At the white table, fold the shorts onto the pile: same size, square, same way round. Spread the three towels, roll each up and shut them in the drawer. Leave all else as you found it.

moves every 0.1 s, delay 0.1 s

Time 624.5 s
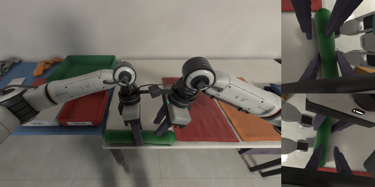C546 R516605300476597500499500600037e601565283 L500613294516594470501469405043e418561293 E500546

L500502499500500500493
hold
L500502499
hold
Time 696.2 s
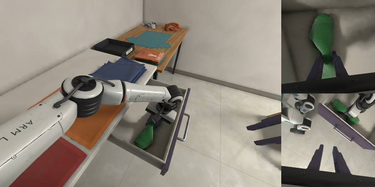C546 R585584284470594516499483599031e637551212 L514645323476597504413476544028e466552294 E500546

hold
hold
L501500500
hold
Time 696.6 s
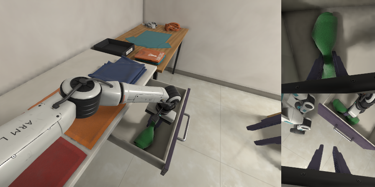C546 R585584284470594516499483599031e637551212 L515646323479598503412480544028e464553294 E500546

hold
L504501499499500497500
L508501497497500492500
L511502496495500489500
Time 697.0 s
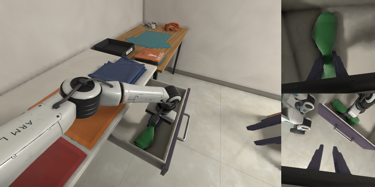C546 R585584284470594516499483599031e637551212 L516646323480598502412481544028e464553295 E500546

L514502495494500487500
L515502494493501485500
L515501493494500485500
L515501493494500486500
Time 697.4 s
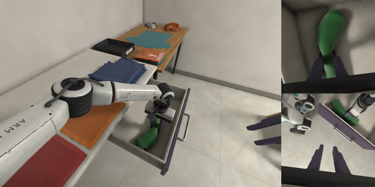C546 R585584284470594516499483599031e637551212 L521646321499600494411502545028e457555296 E500546

L515501492493500486500
L514502493493500486500
L514502493493500487500
L512501494494500489500
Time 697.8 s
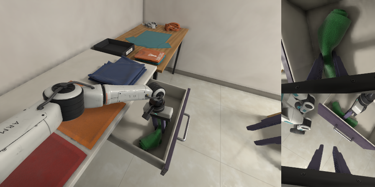C546 R585584284470594516499483599031e637551212 L528647318520597485413524544028e450560296 E500546

L509501496496500492500
hold
L502501499
hold
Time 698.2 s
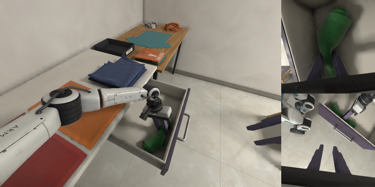C546 R585584284470594516499483599031e637551212 L531647316531593479417537542028e448564295 E500546

hold
hold
L500500499500500500506
L500500499500500500512
L499500500
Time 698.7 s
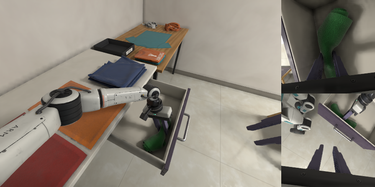C546 R585584284470594516499483599031e637551212 L532647316531593479417537542028e448563295 E500546

L499500500500500500510
L499499500
L500498501500500500506
L500498501
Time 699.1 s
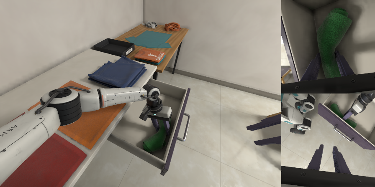C546 R585584284470594516499483599031e637551212 L531647316531593479417537542052e447563295 E500546

L500499501500500500504
L499499500
hold
L500500500
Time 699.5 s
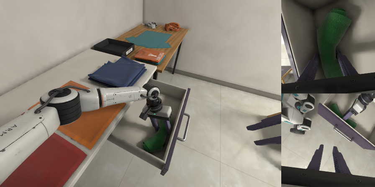C546 R585584284470594516499483599031e637551212 L531646316531593479417537542056e447563295 E500546

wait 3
L496498502500500500508
L492495504500500500514
L490491506
L490488505500500501515
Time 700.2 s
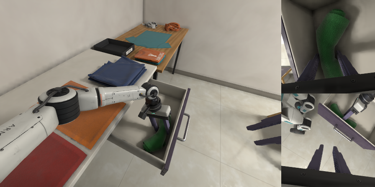C546 R585584284470594516499483599031e637551212 L529645317531593479417537542056e444562296 E500546

L492485504501500503500
L493482503501500503500
L494481503501500503500
L494481503502500504496
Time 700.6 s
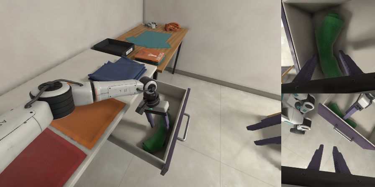C546 R585584284470594516499483599031e637551212 L526639319528594480416534542071e443558297 E500546

L495482503502500505500
L494482502502500505492
L494482502501500505500
L493483502501500505496
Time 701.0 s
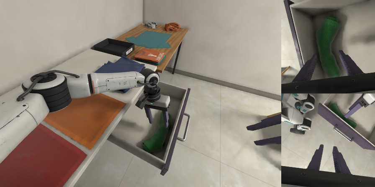C546 R585584284470594516499483599031e637551212 L523631320522596483414527543064e442552298 E500546

L494482502502500504500
L494482502502501504496
L493482502502500505500
L493482501502500505496
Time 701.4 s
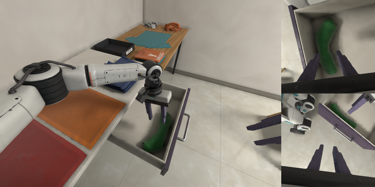C546 R585584284470594516499483599031e637551212 L520622321514598486412519544056e443544299 E500546

L493483500502500505500
L493483501502500505500
L495486501501500504500
L496490500500501503500
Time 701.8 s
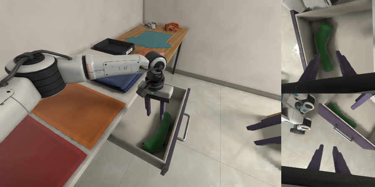C546 R585584284470594516499483599031e637551212 L517615321508599489411512544052e443540300 E500546

L498495500
hold
hold
L499500501501504500503
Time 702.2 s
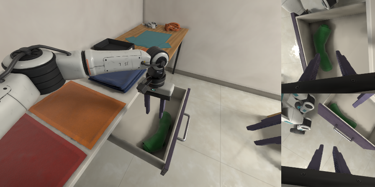C546 R585584284470594516499483599031e637551212 L516612321505599489411510545052e444538300 E500546

L497501501501508500508
L495501501501512501500
L495502502500515501511
L496502502500516501500
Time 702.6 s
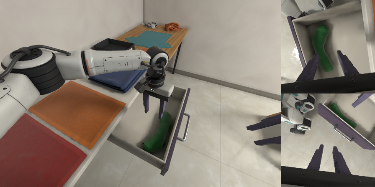C546 R585584284470594516499483599031e637551212 L515613322503599490418508557066e444538300 E500546

L496503501501516501506
L496503502501516501500
L496504502501516500506
L496505501501516500500
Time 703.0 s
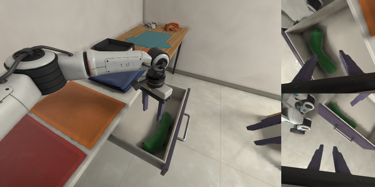C546 R585584284470594516499483599031e637551212 L513614322500600490432507573072e445538300 E500546

L496505501501516501506
L497505501501516501500
L497506501501516501506
L497507501500516501500
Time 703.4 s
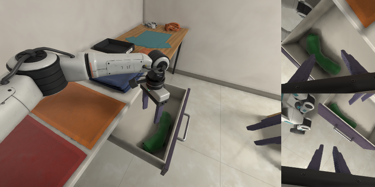C546 R585584284470594516499483599031e637551212 L512616323497600492452505588084e445539300 E500546

L498507501500516501506
L498507501501516500500
L498508501501516500506
L497509501501515501500
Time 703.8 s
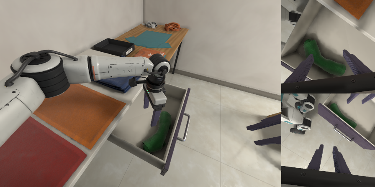C546 R585584284470594516499483599031e637551212 L511619323494600494475504597096e446540300 E500546

L498509501501515501506
L499509501501516501500
L499510500501516501506
L499510500500516500500
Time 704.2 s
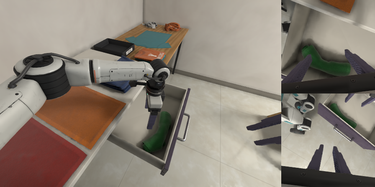C546 R585584284470594516499483599031e637551212 L510623324491600497498503600108e447542299 E500546

L499510501500516500506
L499511501501516501500
L499512500501516501506
L500512500501516501500
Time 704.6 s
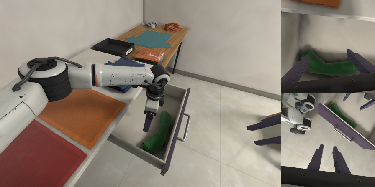C546 R585584284470594516499483599031e637551212 L509627324490600500523502597120e447543299 E500546

L500512500501515500500
L500514500501510499500
L500517500500505499500
L500522500500502498500
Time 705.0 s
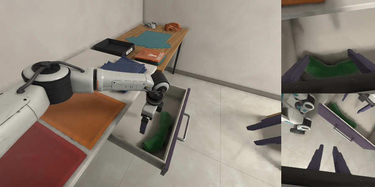C546 R585584284470594516499483599031e637551212 L509633324490599503543501590126e447546299 E500546

L501525500500501498500
L502525499500500498500
L504522498500500498500
L506515497500500498500
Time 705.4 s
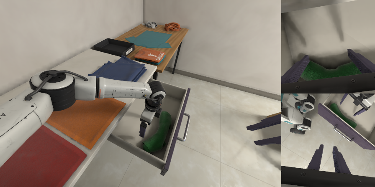C546 R585584284470594516499483599031e637551212 L510643324493600503545500589126e447552298 E500546

L509509496499500498500
L510504495
L509501496500500499500
L510500495500500498500
